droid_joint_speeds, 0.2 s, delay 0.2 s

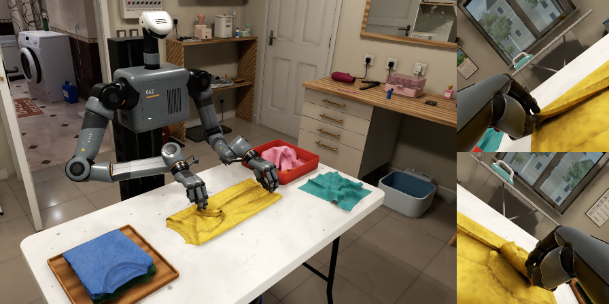R joints 8 37 -44 121 -26 -71 71, 544 -145 51, 44 -6 -90, 88 -15 44, 0, tips 17 46 120, 24 55 124, 6 54 122, -14 42 56. L joints 3 17 -27 108 -26 -46 46, 608 147 34, 51 0 -86, -86 0 -51, 0, tips 18 -43 121, 25 -58 123, 6 -56 123, -14 -43 56. Torso joints 538. Base. Camera 1312 -777 735, -64 63 -43, 69 72 4

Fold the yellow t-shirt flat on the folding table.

[-0.02, 0.01, -0.02, -0.02, -0.05, 0.01, 0.06, 1.00, 0.000, 0.000, 0.000, 0.000, 0.000, 0.000, 0.000, 0.000, 0.000, 0.000, 0.000, 0.000, -0.01, -0.01, 0.00, -0.02, -0.03, 0.03, 0.02, 1.00, 0.000, 0.000, 0.000, 0.000, 0.000, 0.000, 0.000, 0.000, 0.000, 0.000, 0.000, 0.000, 0.001, 0.000, 0.000, 0.00]
